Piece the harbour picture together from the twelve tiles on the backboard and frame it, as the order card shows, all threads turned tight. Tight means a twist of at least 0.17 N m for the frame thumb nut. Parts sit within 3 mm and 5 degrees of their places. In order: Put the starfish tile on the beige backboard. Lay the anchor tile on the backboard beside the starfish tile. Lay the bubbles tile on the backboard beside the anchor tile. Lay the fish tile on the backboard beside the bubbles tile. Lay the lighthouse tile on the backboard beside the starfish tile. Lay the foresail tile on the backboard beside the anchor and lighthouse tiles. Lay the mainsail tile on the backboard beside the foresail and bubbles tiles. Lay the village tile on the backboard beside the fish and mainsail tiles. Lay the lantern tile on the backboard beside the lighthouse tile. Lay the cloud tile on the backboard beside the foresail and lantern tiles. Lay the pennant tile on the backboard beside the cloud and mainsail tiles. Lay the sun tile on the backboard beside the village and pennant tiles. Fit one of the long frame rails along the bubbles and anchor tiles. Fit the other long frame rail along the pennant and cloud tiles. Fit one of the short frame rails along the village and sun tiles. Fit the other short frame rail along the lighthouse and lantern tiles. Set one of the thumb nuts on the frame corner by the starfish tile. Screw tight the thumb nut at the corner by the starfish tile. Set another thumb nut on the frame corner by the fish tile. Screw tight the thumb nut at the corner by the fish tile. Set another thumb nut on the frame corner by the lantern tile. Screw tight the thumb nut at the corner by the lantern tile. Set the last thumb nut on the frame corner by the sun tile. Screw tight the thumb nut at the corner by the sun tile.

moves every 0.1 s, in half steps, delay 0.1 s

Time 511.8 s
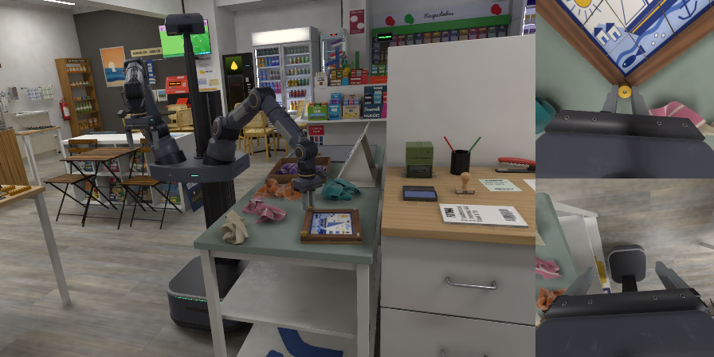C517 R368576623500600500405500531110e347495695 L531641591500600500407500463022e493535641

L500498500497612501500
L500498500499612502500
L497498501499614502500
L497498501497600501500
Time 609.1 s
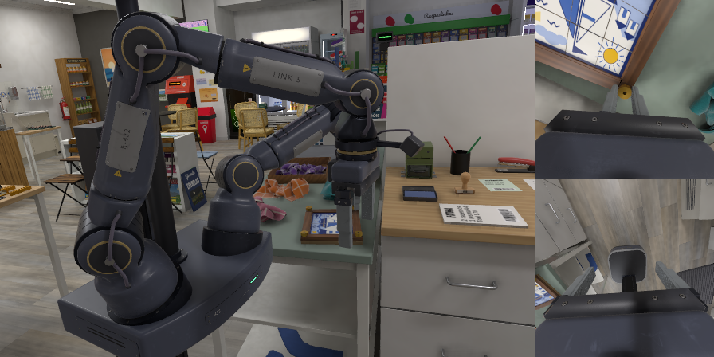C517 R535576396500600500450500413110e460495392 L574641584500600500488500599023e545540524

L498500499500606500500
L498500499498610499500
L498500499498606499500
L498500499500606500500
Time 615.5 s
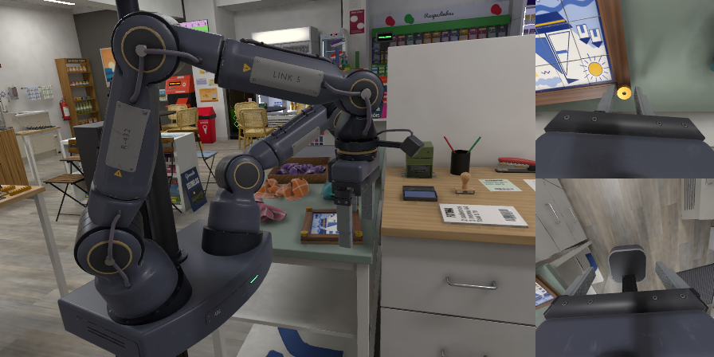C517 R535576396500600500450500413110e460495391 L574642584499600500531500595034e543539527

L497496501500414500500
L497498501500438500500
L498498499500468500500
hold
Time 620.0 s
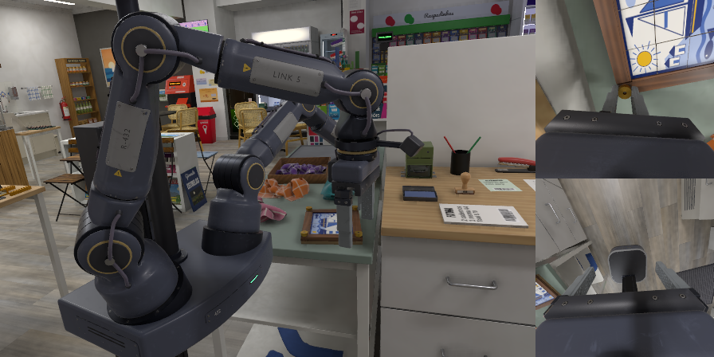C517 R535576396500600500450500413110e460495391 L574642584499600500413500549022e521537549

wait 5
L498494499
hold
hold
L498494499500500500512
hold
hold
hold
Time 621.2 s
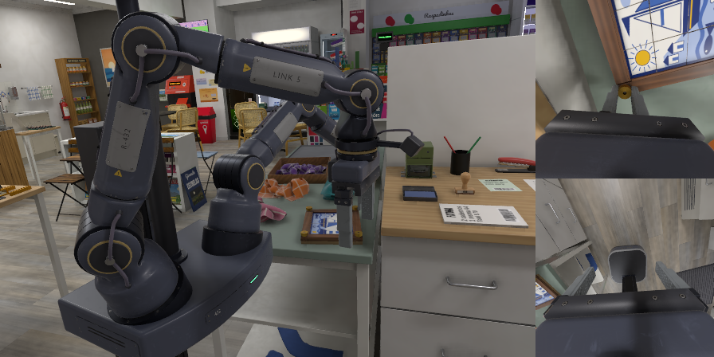C517 R535576396500600500450500413110e460495391 L574642584499600500413499550022e521537549

hold
hold
L496500499500488500500
L496500499500468500500
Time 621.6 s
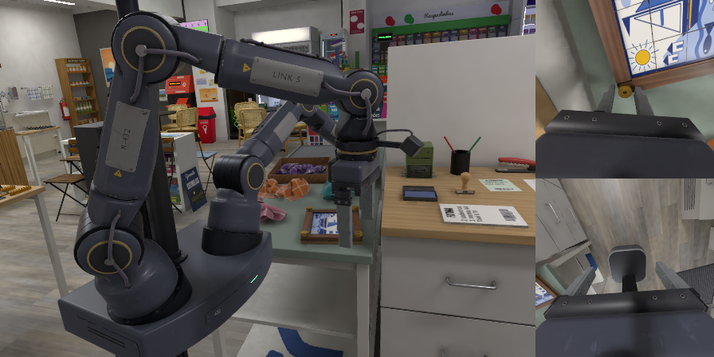C517 R535576396500600500450500413110e460495391 L574641584499600500412499547034e521536549

L498498499500440500500
L498498499500414500500
L498498499500398500500
L497498498500392500500
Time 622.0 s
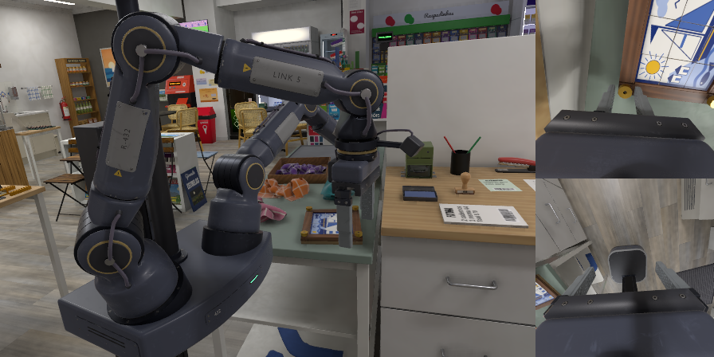C517 R535576396500600500450500413110e460495391 L574641584499600500400499502034e523536548

L498498499500392500500
L497498501502394501500
L497498501502394501500
L497498498500394500500
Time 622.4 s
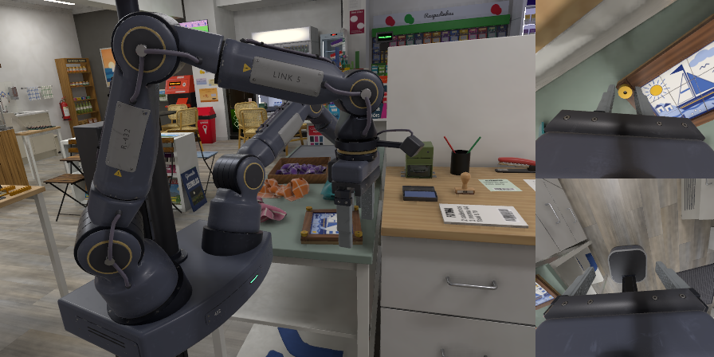C517 R535576396500600500450500413110e460495391 L574641584499600500428499431034e526535544

L497498498500392500500
L498498499500392500500
L498498499500392500500
L498498499502392501500
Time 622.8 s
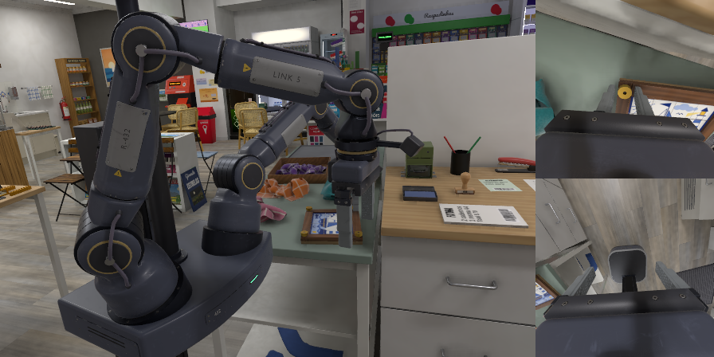C517 R535576396500600500450500413110e460495391 L574642584500600499498499400034e530535541

L497496501502392501500
L498496499500394500500
L498498499500392500500
L498498499500392500500
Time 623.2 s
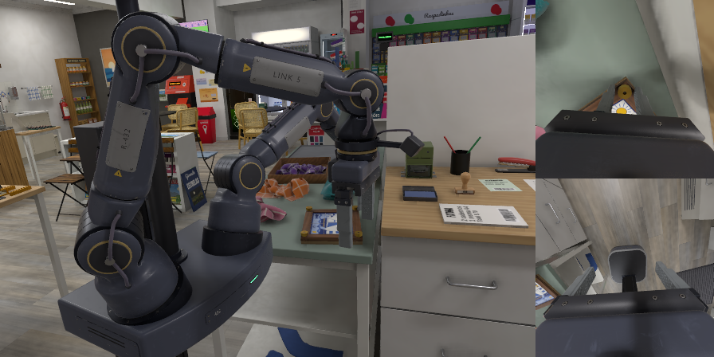C517 R535576396500600500450500413110e460495391 L574641584499600500576500436034e535535536

L496498499500394500500
L496498499500392500500
L497498498500392500500
L498498499502392501500
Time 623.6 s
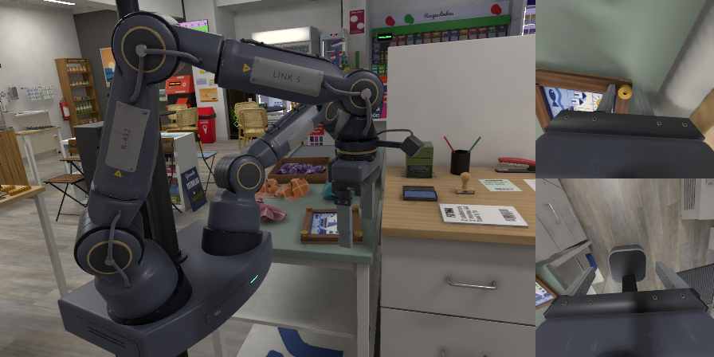C517 R535576396500600500450500413110e460495391 L574641584500600499600500509034e538536532

L498498499502394501500
L498498499501394498500
L498498499501394498500
L497498501500392500500
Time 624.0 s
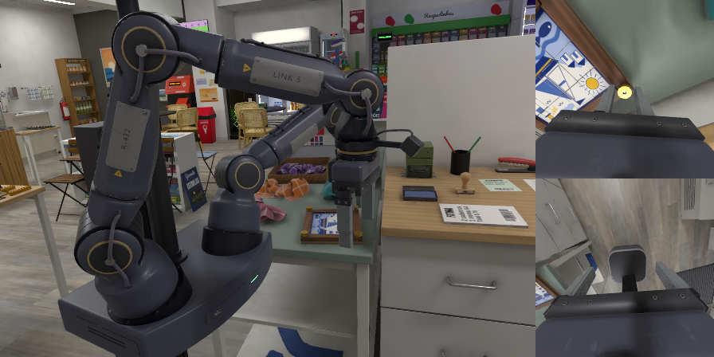C517 R535576396500600500450500413110e460495391 L574641584500600500572500570034e541537529

L497498501500394500500
L497498501500392500500
L498498499500406500500
L498496499500424500500
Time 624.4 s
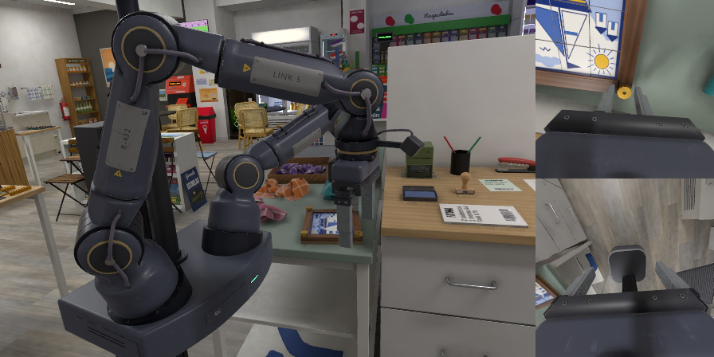C517 R535576396500600500450500413110e460495391 L574641584500600500502500600034e544540526

L497498498500452500500
hold
hold
L498496499500500500500
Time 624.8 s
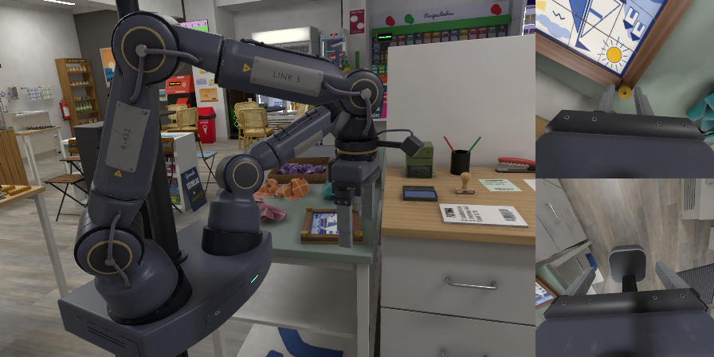C517 R535576396500600500450500413110e460495391 L574642584500600500474500596034e546541524

hold
hold
L497498501500500500482
hold
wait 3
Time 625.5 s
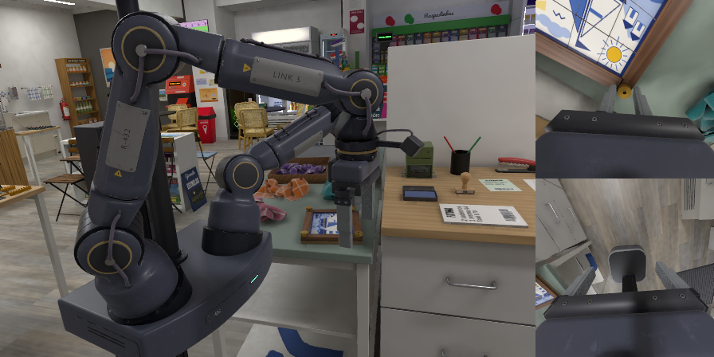C517 R535576396500600500450500413110e460495391 L574641584499600499473500596023e546541524

hold
L498498499501512498500
L498498499501532498500
L498498499501560498500
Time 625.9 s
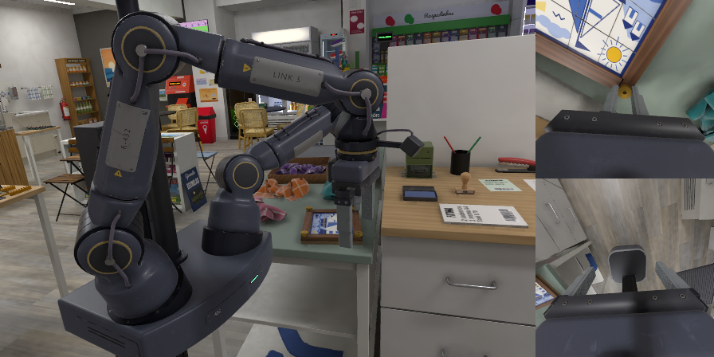C517 R535576396500600500450500413110e460495391 L574641584500600500479500598022e545541524

L498498499500588500500
L497498501500602500500
L497498501500606500500
L497498501500606500500
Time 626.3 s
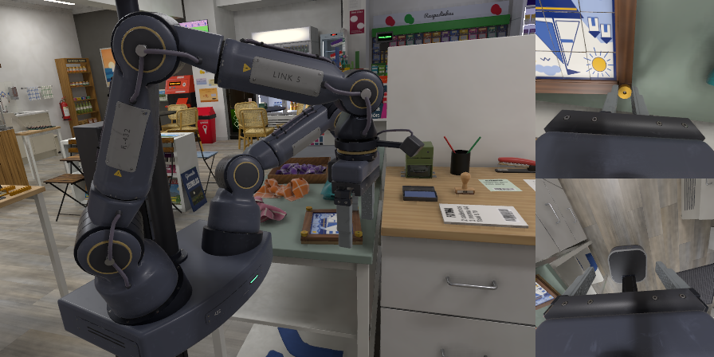C517 R535576396500600500450500413110e460495391 L574641584499600500533500595022e543539527

L498498499498608499500
L498498499498606499500
L498498499498606499500
L498498499498608499500
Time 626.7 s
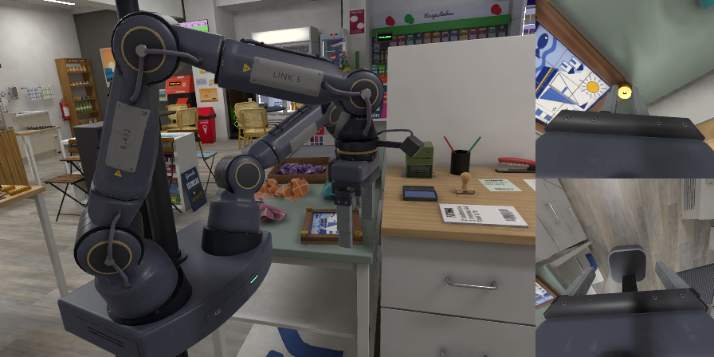C517 R535576396500600500450500413110e460495391 L574641584499600500590501544022e540537530

L498498499498608499500
L498498499498608499500
L498498499498608499500
L498498499498604499500
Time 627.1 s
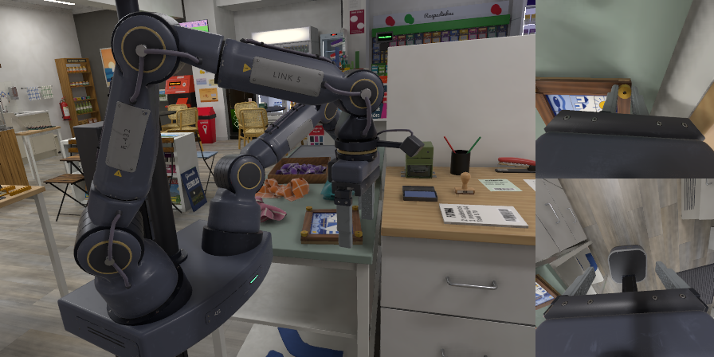C517 R535576396500600500450500413110e460495391 L574641584499600500594501467022e536535534

L498498499498608499500
L498498499498608499500
L498498499498610499500
L498498499498606499500
